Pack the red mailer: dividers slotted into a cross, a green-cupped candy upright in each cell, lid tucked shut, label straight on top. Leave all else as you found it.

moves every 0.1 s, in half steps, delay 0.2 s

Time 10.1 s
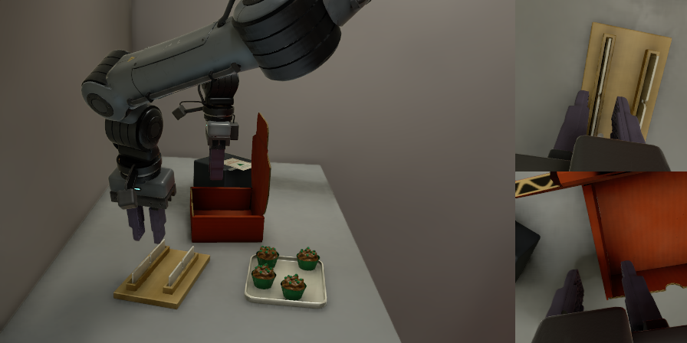C517 R485597546499600500515501401032e542496580 L463600465505597526598500480026e513505404

hold
hold
R500512498
R502524498
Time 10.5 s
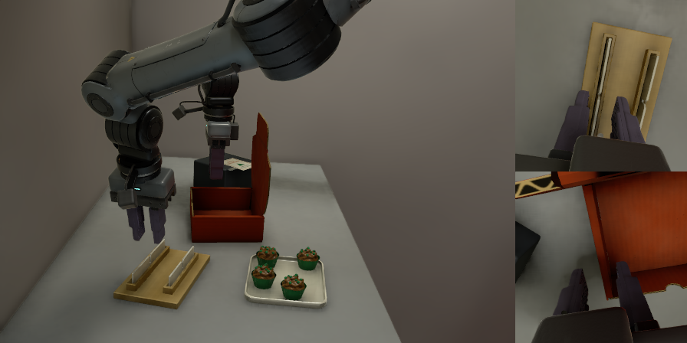C517 R485597546500600500515500401032e542496580 L463600465505597526598500480026e513506404

R503536496
R502542498
R500534498
R500520500
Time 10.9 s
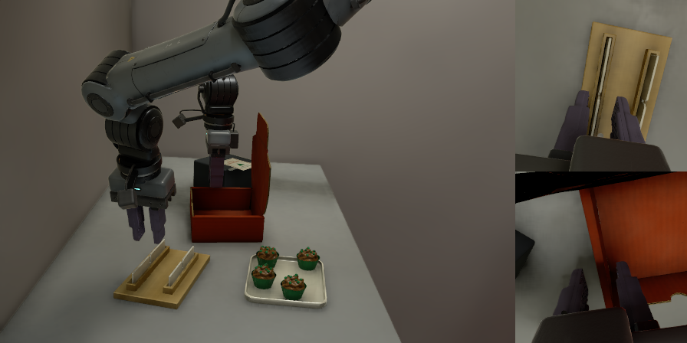C517 R485604546500600500515500401032e542498576 L463600465505597525598500480026e513506404

hold
hold
R500500500500500500476
hold
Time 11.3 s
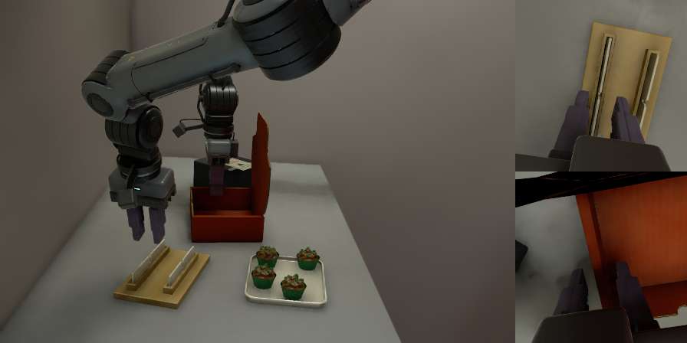C517 R485607546500600500515500401032e542499574 L463600465505597526598500480026e513505404

hold
hold
hold
hold
hold
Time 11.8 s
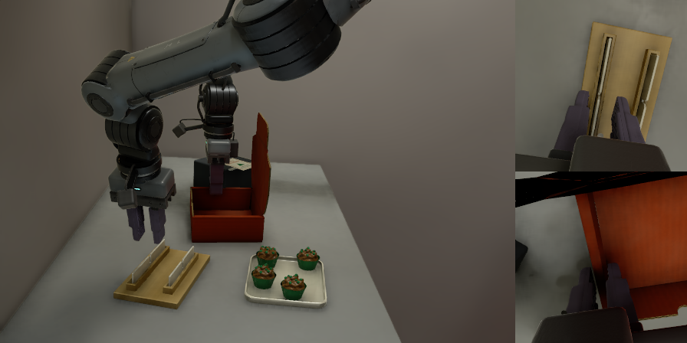C517 R485607546500600500515500401009e542499574 L463600465505597526598500480026e513506404

hold
R502500500500502500500
R504498501500506500500
R510496502500514500500
R518496503500526500500
R528498503500538500500
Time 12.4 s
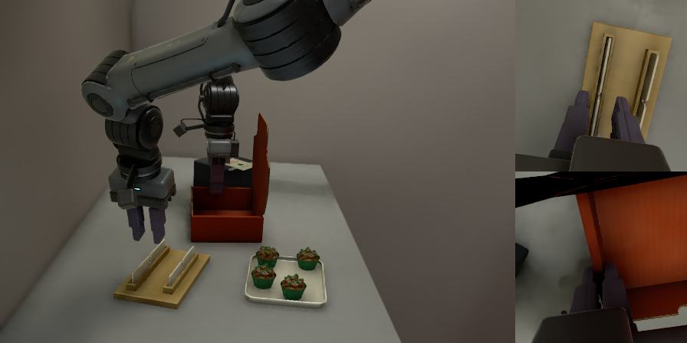C517 R486606546500600500510500400009e543500576 L463600465505597526598500480026e513506404

R534500504500544500500
R535500500500548500500
R535500496498550500500
R536500492498550500500
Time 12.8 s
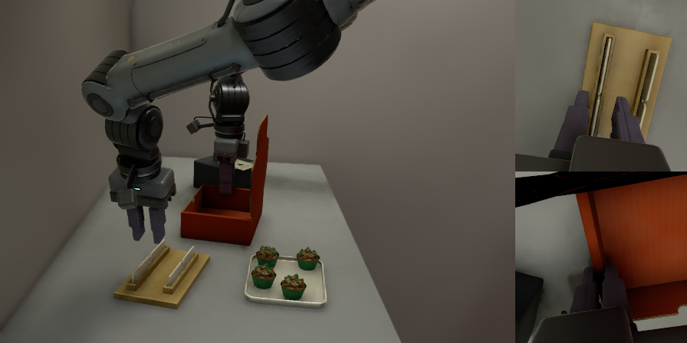C517 R493606546499600501477501403009e549503582 L463600465505597526598500480026e513506404

R534500491500548500500
R533500485500548500500
R533500483500550498500
R530500479500550498500
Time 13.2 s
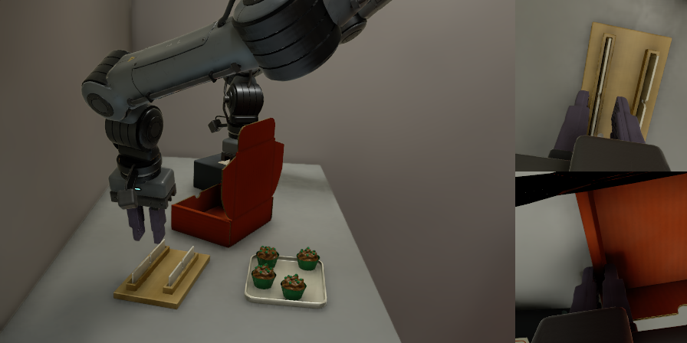C517 R501606544499600500443500418009e555508586 L463600465505597526598500480026e513505404

R528500476500548500500
R525500474500548500500
R525500474498550500500
R521500469498550500500
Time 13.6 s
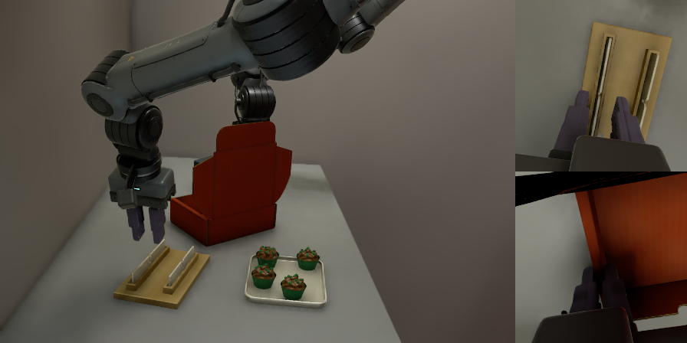C517 R507606539500600501416501445009e560513585 L463600465505597526598500480026e513505404

R518500466500548500500
R514500464500548500500
R512500463500548500500
R508500465500550500500
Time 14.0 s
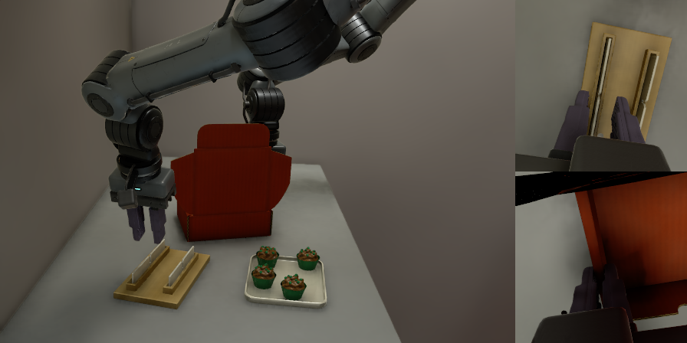C517 R512606532500600500402500480009e564518581 L463600465505597525598500480026e513506404

R504500462500550500500
R502500462500548500500
R498500463500550500500
R496502463500550500500
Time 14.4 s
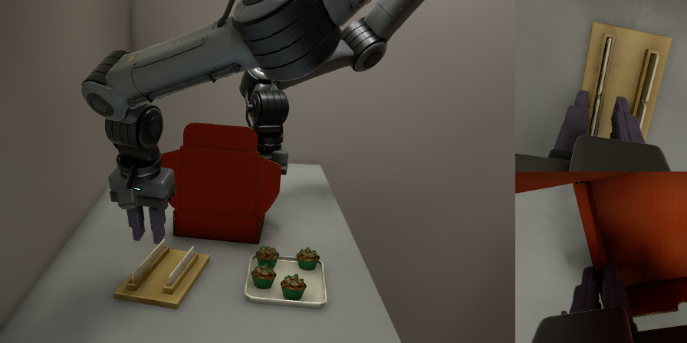C517 R513606523500600500402500518009e566522574 L463600465505597525598500480026e513505404

R492500462500550500500
R488500464500548500500
R483500465500548500500
R481500467500550500500
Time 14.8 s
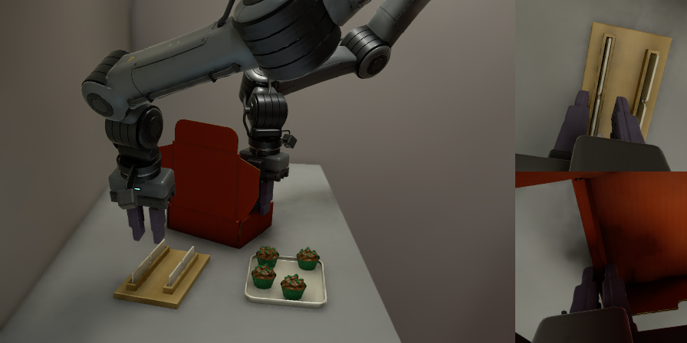C517 R511606515500600500416500554009e566524565 L463600465505597525598500480026e513506404

R479500468500550500500
R476500472500550500500
R474500473500550500500
R471500477500548502500
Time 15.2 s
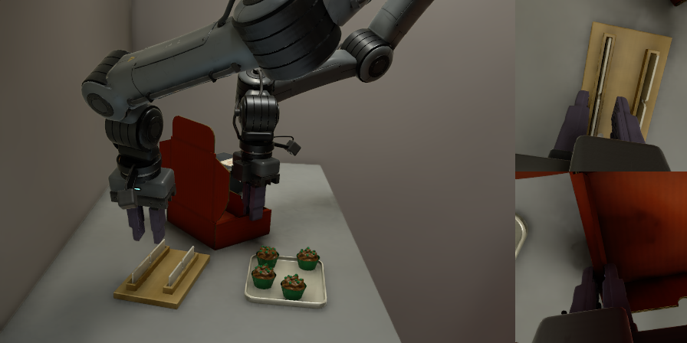C517 R506606508501600500442501582009e565525557 L463600465505597525598500480026e513506404

R469500479500548502500
R466500482500550500500
R464500484500550500500
R463500488500548500500
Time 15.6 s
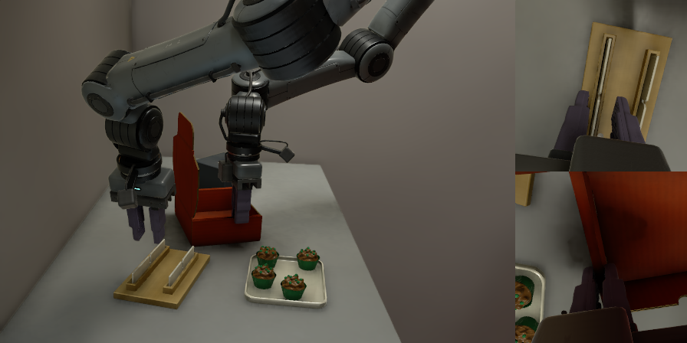C517 R499606503501600500477500597009e563523550 L463600465505597526598500480026e513506404

R465500492500548500500
R464502496500548502500
R466504498500544502500
R476504498500532500500
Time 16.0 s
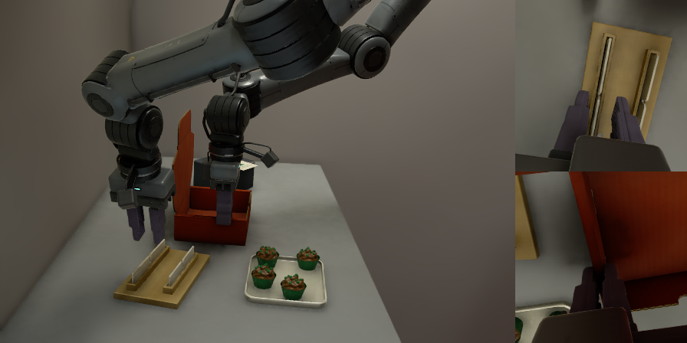C517 R491606501501600500514500599009e560521544 L463600465505597525598500480026e513506404

R486504500502520500520
R494504501502510502500
R498504502500504502500
hold
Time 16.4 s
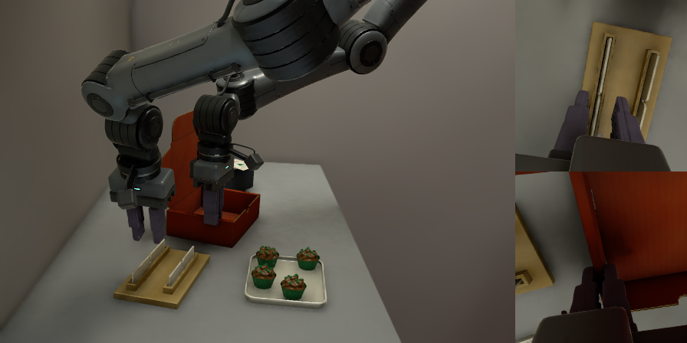C517 R488606501500600500531500595009e558519541 L463600465505597525598500480026e513506404

hold
hold
hold
hold
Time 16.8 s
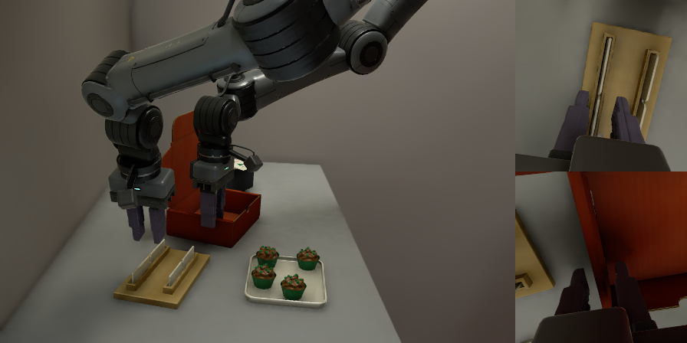C517 R487607501500600500532500595029e558519542 L463600465505597526598500480026e513506404

R500490500 L500512500
R500476502 L500526500
R504464511500496502500 L502540500
R511456522501492506500 L500546500
R521460546500488514500 L502536500
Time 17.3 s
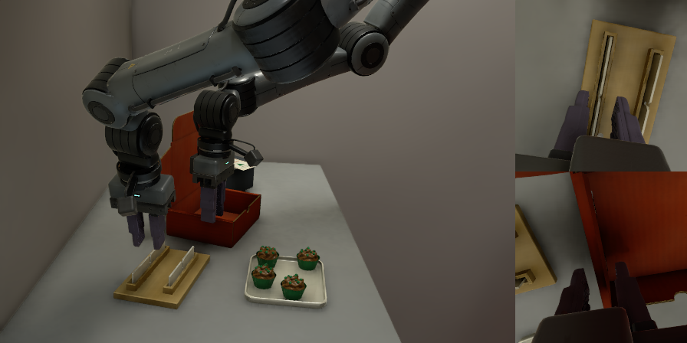C517 R488602502499600500531501595029e560521543 L463605465505597525598500480026e513507407

R529468568500484522500e571542574 L502520500500500500474
R537476581502478527500e577534598 L500510500
R538478587501476529500e579522612
R540478588499476528500e579506624
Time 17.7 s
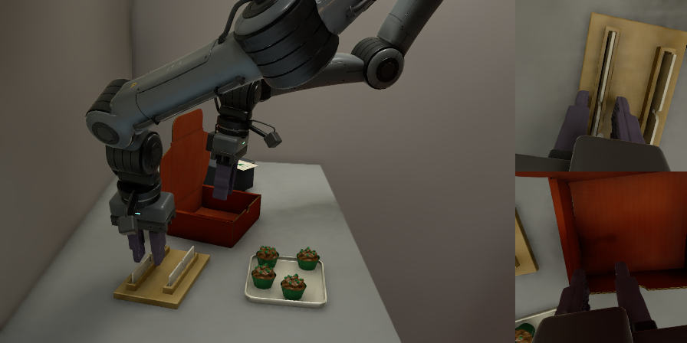C517 R493594515484599499518504598029e575529558 L463611465506596526598500480026e513508410

R540478588499476528500e575486636
R541478586501476529500
R541476586499476528500
R541476584499474528500
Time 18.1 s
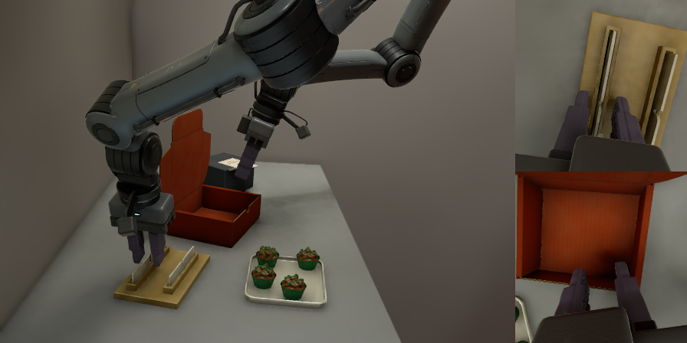C517 R502589535463593495499505600029e592527588 L463611465505597526598500480022e513509410

R541476584499476528500
R539476581499478528500
R535478573500480524500
R519486544501488516500
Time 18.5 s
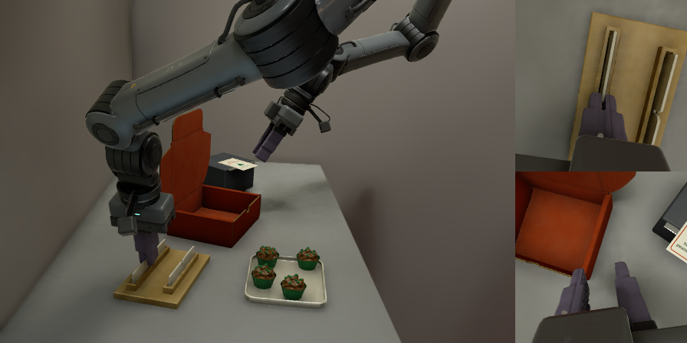C517 R511584553446583486480503598029e609511612 L463611465505597526598500480002e513508410

R504494513501496506500 L500500500
hold
hold
R500502502
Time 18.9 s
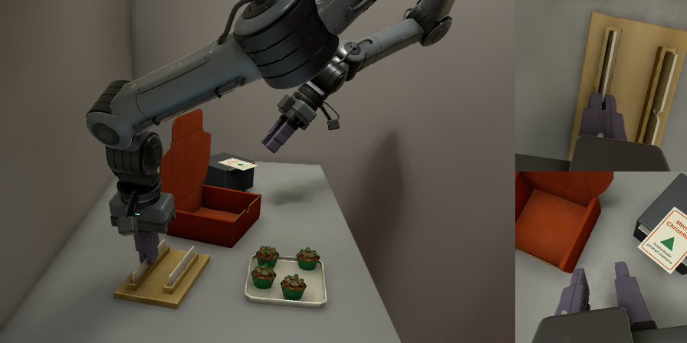C517 R514582558441579483474501597029e615506617 L463611464505597525598500480002e513509410

hold
R500502500
R500502502
hold
hold
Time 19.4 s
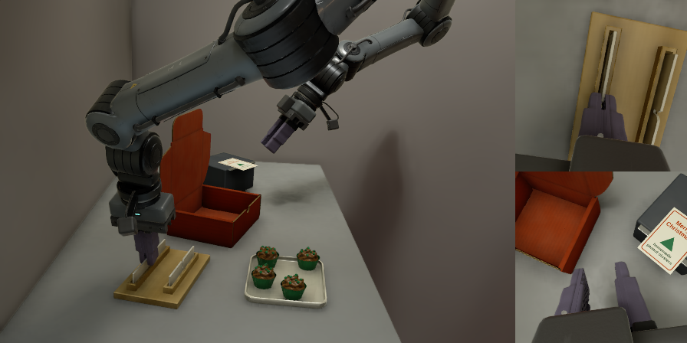C517 R514582559441579484474501597029e615506617 L463611465505597526598500480002e513509410

hold
R506496513499496504500 L500488500
R513494522499492508500 L502474502
R509496518 L508460511500502500500
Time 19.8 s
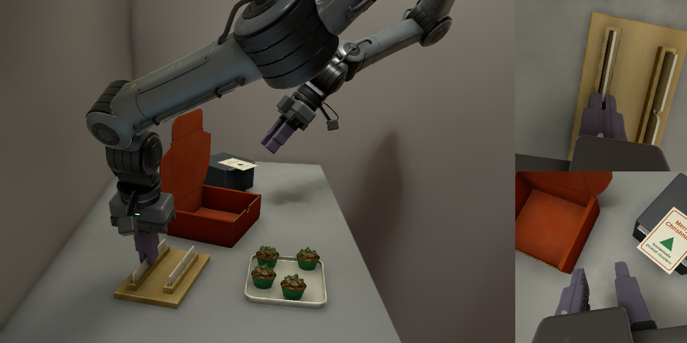C517 R514582560440578483473501596029e615505618 L463609464505597525598500480002e513508409

L518448523500504500500
R498498500 L532446540500508500500
L545454562500512500500
L547470583500510500500
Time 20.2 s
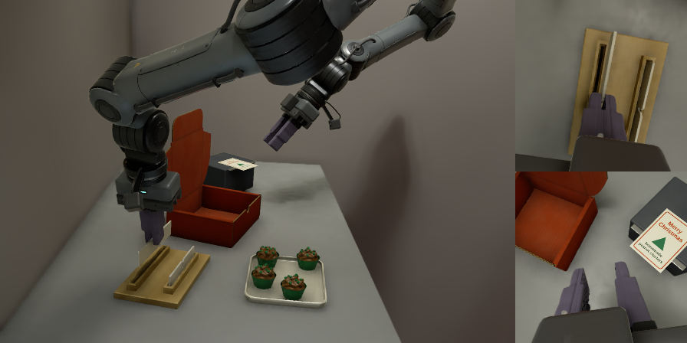C517 R515581562439577481471501596029e617503619 L467599470506597525597500477002e513507405

L541484594500506498500
L536494601500504498500
L532500602
L530504604500502500500
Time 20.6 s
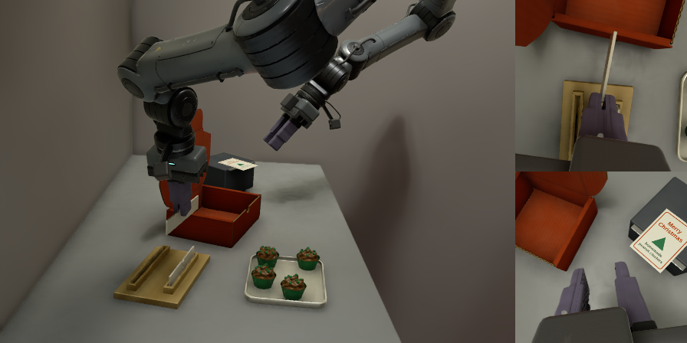C517 R515581562439577481471500596029e617503619 L477595490508597525596500471002e512510414

L530504602
L530502600500502502500
L527500594
L521502572500502500500
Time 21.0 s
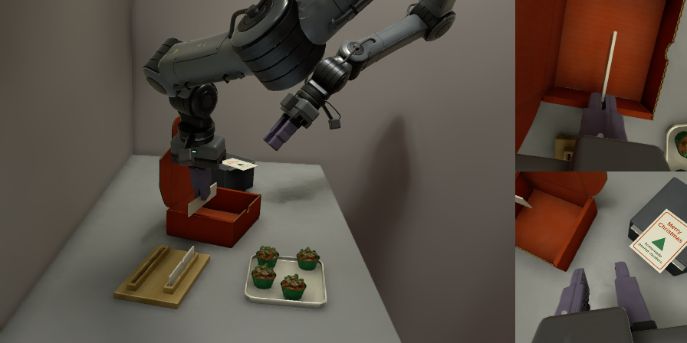C517 R515581562439577481471500596029e617503619 L483595512508597524595500470002e511512431

L513502545
L507500521
hold
hold
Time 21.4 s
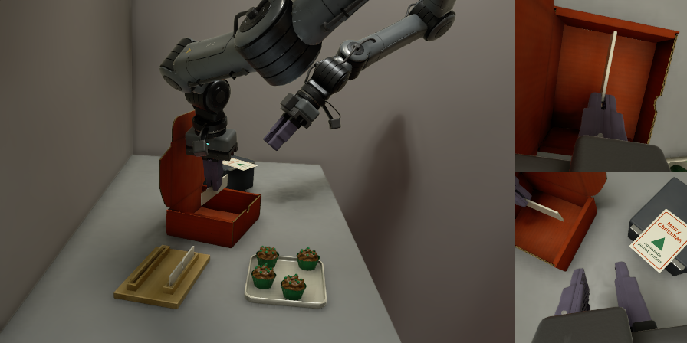C517 R515581562439577481471500596029e617503619 L487596524508597524595500469002e512512441

hold
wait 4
L500514498
L498530498
L500552498
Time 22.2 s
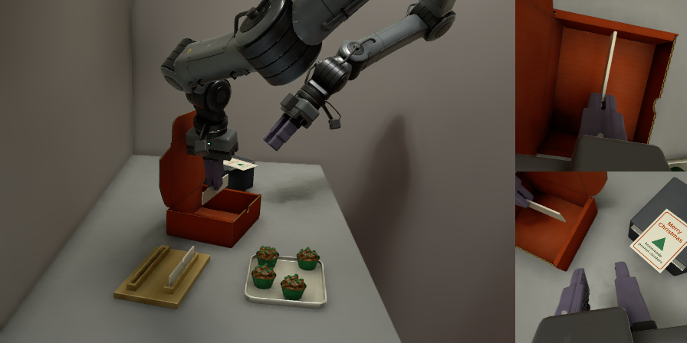C517 R515581562439577481471501596029e617503619 L487596524508597524595500469002e512512441

L498566498
L498560500
L498544500
L500524500
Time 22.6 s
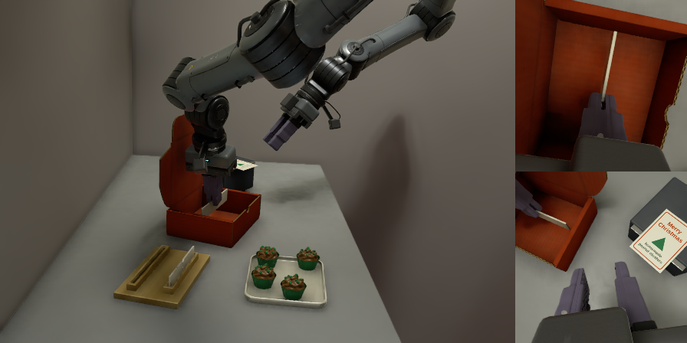C517 R515581562439577481471500596029e617503619 L487608523508597524595499469002e514514446

L500512500500500500518
L500506500
hold
hold
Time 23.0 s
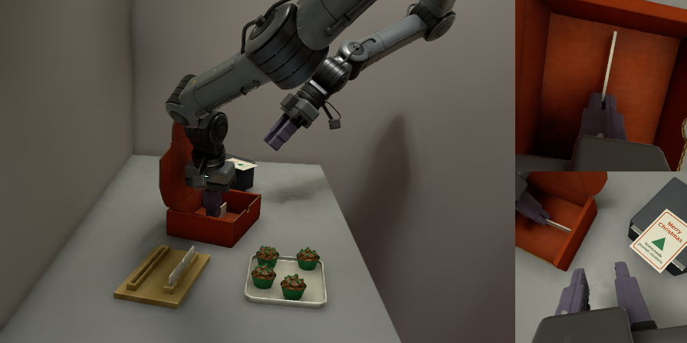C517 R515581562439577481471501596029e617503619 L486613523508597525595500469002e515514448

hold
hold
hold
hold
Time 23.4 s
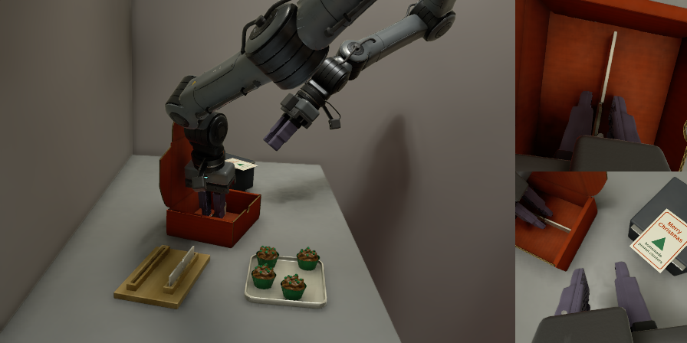C517 R515581562439577481471501596029e617503619 L486613523508597525595500469020e515514448

hold
L500492500
L500482500
L500466500
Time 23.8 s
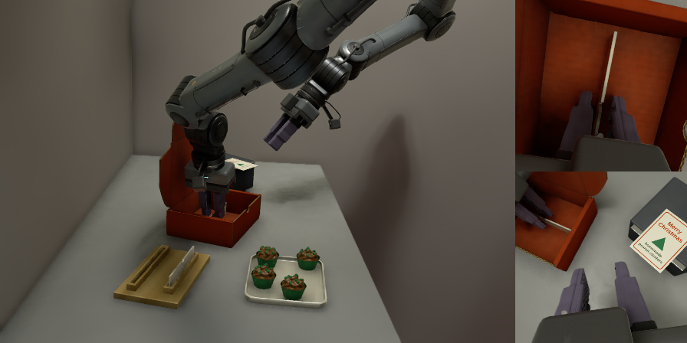C517 R515581562439577481471501596029e617503619 L487613523508597524595500469020e515514447

L499452496500500500506
L494444485502500500500
L491446468
R500500498 L487464443502498498500
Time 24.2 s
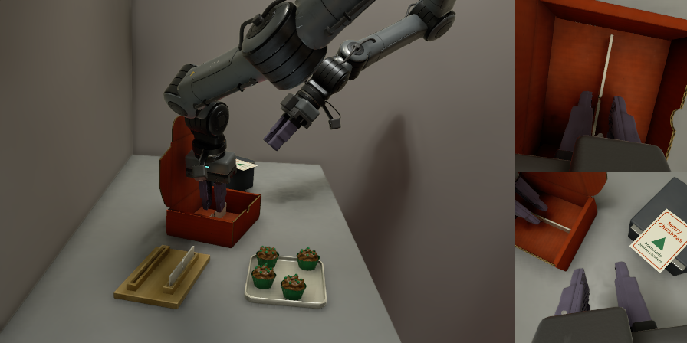C517 R515581562439577481471501596029e617503619 L486604523508597525595500469020e513514441

L480482422504496499500
L478492409505496497500
L477494407505498497500
L476494409506498499500
